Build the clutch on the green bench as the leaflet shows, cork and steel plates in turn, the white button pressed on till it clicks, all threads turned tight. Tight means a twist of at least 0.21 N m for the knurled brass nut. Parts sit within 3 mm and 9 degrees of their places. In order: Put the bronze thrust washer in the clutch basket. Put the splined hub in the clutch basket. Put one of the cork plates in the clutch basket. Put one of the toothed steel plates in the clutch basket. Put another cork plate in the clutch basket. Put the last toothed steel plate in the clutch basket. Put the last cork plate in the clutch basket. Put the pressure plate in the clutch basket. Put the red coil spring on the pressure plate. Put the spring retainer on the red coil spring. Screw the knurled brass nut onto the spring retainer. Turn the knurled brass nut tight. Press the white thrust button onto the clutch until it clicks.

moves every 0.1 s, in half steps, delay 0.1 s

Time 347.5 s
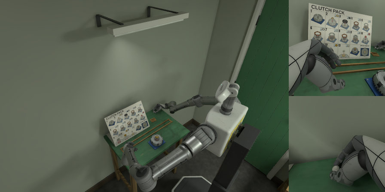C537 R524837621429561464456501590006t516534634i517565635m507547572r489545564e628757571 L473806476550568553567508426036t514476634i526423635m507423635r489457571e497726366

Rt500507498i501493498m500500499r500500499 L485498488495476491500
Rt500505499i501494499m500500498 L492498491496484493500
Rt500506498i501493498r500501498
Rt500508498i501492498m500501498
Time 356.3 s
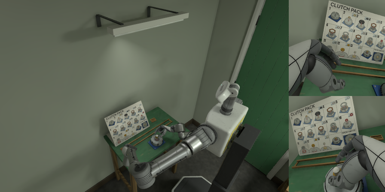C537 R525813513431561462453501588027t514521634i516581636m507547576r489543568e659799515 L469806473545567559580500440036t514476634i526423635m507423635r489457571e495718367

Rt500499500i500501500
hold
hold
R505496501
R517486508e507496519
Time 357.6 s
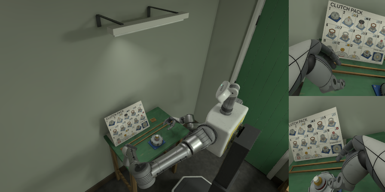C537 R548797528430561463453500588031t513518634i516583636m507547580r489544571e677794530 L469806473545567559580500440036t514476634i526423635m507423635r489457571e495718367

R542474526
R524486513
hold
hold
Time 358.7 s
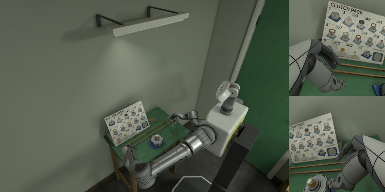C537 R555793532431561462453501588031t513518634i516583636m507547580r489544571e686790535 L469806473545567559580500440036t514476634i526423635m507423635r489457571e495718366

done
